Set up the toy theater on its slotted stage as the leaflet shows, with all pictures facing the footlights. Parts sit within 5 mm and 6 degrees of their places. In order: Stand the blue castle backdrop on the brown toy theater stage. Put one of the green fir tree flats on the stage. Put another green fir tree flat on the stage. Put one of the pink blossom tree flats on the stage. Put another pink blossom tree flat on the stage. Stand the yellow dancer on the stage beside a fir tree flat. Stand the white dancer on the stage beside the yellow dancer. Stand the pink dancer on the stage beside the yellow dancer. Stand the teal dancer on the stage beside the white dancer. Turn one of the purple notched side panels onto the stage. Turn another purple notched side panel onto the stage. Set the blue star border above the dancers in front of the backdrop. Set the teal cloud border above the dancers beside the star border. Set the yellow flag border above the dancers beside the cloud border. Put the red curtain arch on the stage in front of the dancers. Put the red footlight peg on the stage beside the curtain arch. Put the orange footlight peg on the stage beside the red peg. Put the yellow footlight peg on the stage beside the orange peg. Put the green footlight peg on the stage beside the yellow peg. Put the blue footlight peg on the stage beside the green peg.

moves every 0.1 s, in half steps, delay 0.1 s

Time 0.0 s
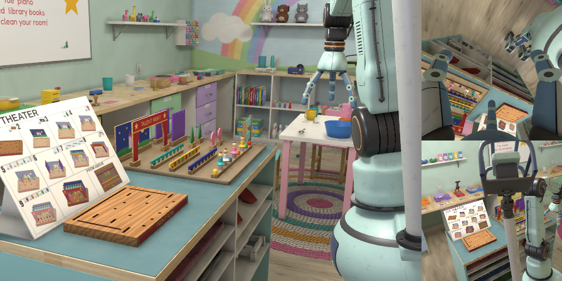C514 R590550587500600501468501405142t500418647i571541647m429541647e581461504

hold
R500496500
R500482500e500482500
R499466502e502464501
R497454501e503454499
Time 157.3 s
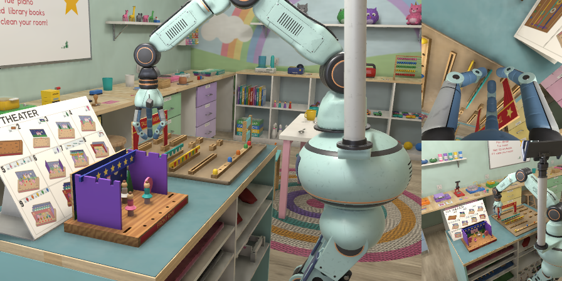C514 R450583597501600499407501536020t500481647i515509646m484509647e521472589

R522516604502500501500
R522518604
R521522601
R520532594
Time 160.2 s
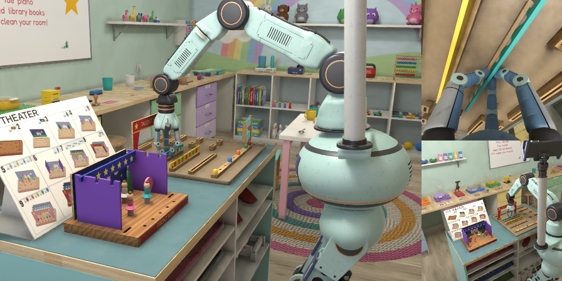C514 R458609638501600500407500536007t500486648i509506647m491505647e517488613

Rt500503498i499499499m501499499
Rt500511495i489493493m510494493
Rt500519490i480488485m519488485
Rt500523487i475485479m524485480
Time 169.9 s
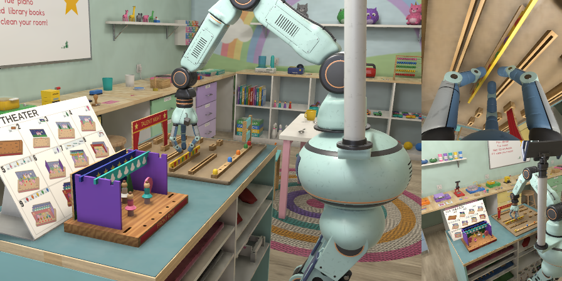C514 R475603631500600501407500536025t500479646i518510646m482511647e526473610

R501530498499498497500
R500530500t500505500m504497500
R502522501t500505500i496498500m505497500
R502512501t500505500i496498500m505497500
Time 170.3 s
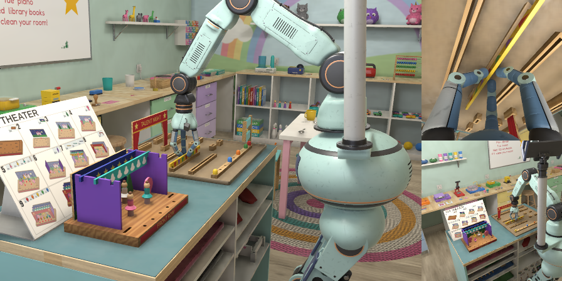C514 R475608631501600500406501535016t500485646i514508646m486508647e523477611

R500504500t500505500i496498500m505497500
Rt500499500i496497500m500500499
Ri496497500
Rt500499499i496497500m499500499
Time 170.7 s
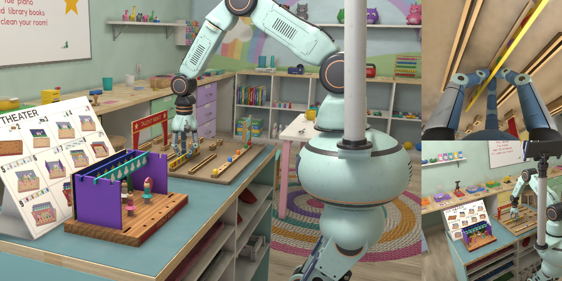C514 R475609631501600500406501535009t500486647i510507647m489507647e523477611

Ri495497499
Ri495496499
R500498500t500505498i494496497m505497498
R500484500t500513493i486491489m515491491
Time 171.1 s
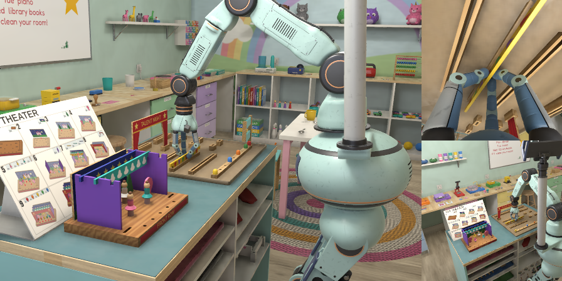C514 R475609631501600500406501535008t500485647i506505647m489507646e523478611

R500466500t500520489i478486481m522487484
R501446498t500521488i478485480m522487483
R501430494
R496416479
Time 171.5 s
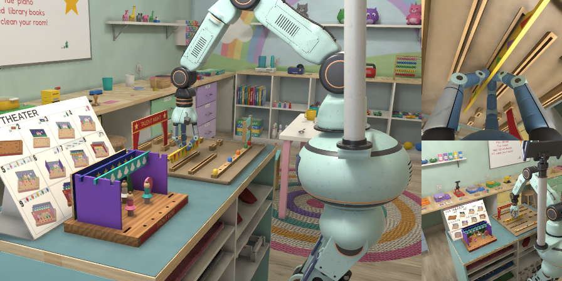C514 R475600631501600500406500535001t500488646i504504645m493504644e526473610

R493410462
R489420441500500500500
R485432424
R482444411
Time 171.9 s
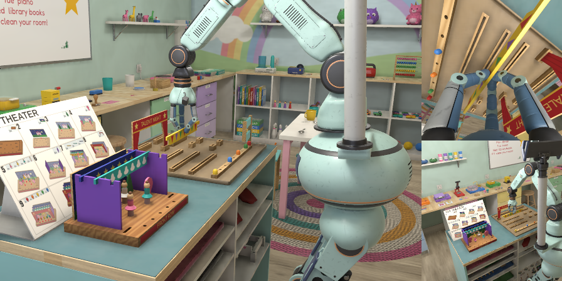C514 R473582621500600501406500535001t500488646i504504645m493504644e533462603

R481456404
R479468399
R479476399
R479478397
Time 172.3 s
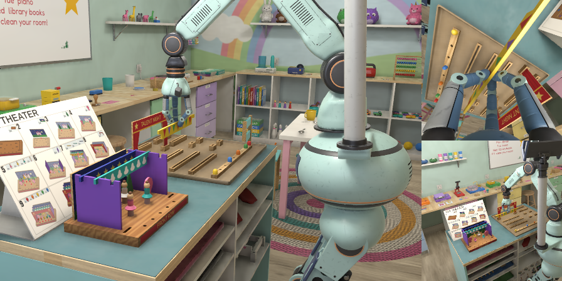C514 R469573599501600501406500535001t500488646i504504645m493504644e536457592

R480480395499500502500
R479482397
R480482395
R480484395
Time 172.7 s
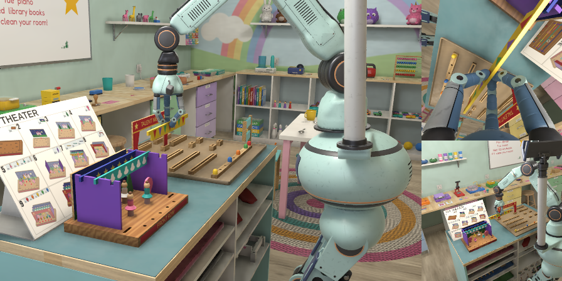C514 R465569577500600501406499535001t500488646i504504645m493504644e536456582

R479482397
R479482397
R479482397
R479482397
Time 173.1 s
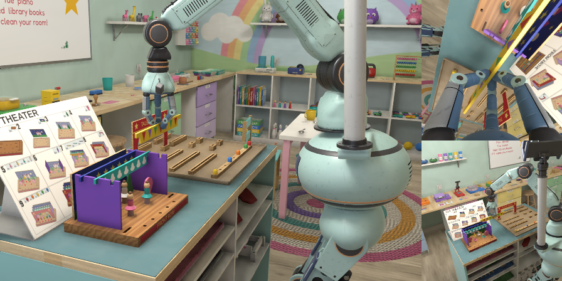C514 R460565553500600501406500535001t500488646i504504645m493504644e534459572

R479484397499498502500
R479488397
R479492397
R481506404
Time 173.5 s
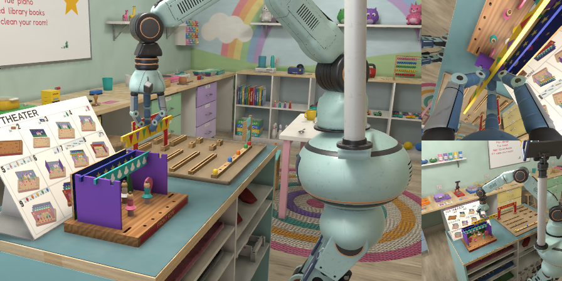C514 R456562531499600501406499535001t500488646i504504645m493504644e531464562

R484522417497500501500
R488538442
R492548468
R497544488
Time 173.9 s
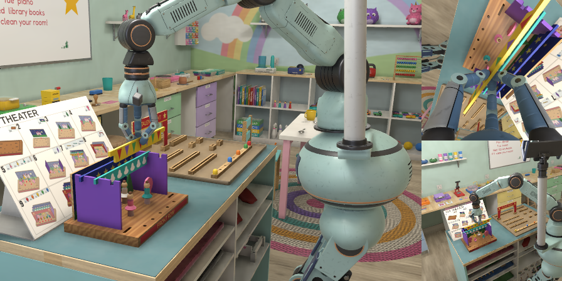C514 R453567515499600500406499535001t500488646i504504645m493504644e526473552

R499532497
R502518501
hold
R500500500
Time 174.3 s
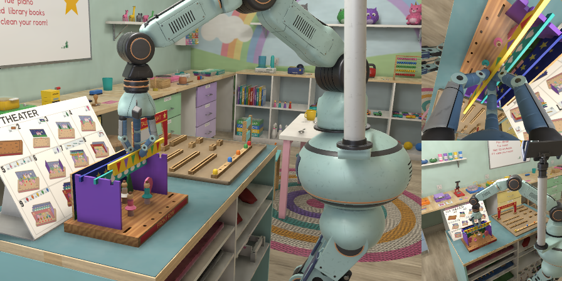C514 R453574514499600500406499535001t500488646i504504645m493504644e524476551

hold
R500502500
R498510499497498497500
R498518499495496496500
R498516499495496496500
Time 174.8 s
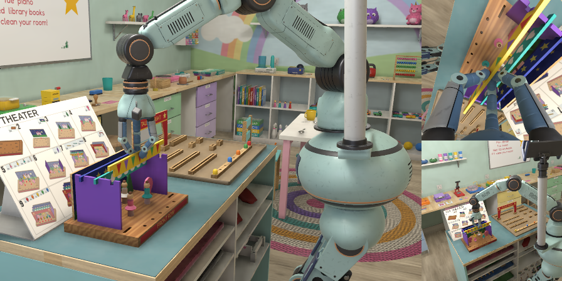C514 R453575514501600498406501534001t500488646i504504645m493504644e523477551

R501510498
R500514500500500500500
R500518500
R500518500
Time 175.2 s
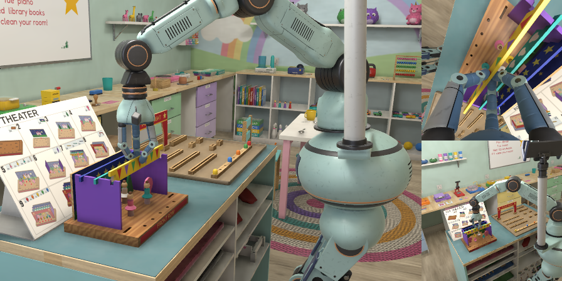C514 R452578513502600497405503533001t500488646i504504645m493504644e522479551

R500514500
R500514500
R500514500
R500514500
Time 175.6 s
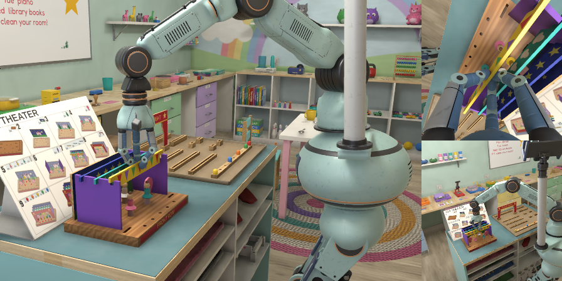C514 R452582513502600497406502533001t500488646i504504645m493504644e521481550

R500510500
R500506500
hold
hold
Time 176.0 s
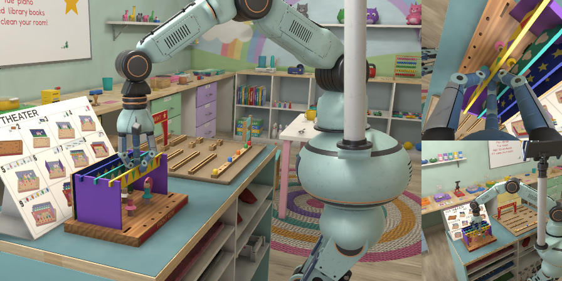C514 R452584513502600497406502533001t500488646i504504645m493504644e521482550

Rt500515492i483489487m516491489
Rt500505498i494496496m506497497
Rt500499500i501500500m499500500
Rt500497500i503501500m497501500
Rt500495500i504502500m496502500
